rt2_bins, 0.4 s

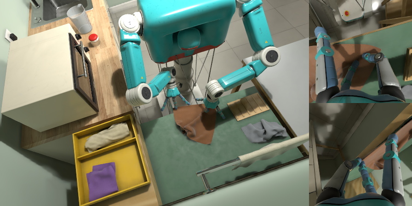R 291 -146 763, 66 -4 -75, 74 -6 67, 0, tips 0 -6 125, 81 0 120, 0 2 126, -84 0 118. L 363 37 763, 1 0 -100, -52 86 0, 15, tips 0 14 123, 90 0 114, 0 -14 123, -95 0 110. Base. Camera 774 -264 1773, -48 0 -88, 25 96 -14

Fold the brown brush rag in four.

0 126 128 128 128 128 133 255 128 128 128 128 128 128 128 128 128 128 128 128 111 135 128 126 128 162 223 128 128 128 128 128 128 128 128 128 128 128 128 128 128 128
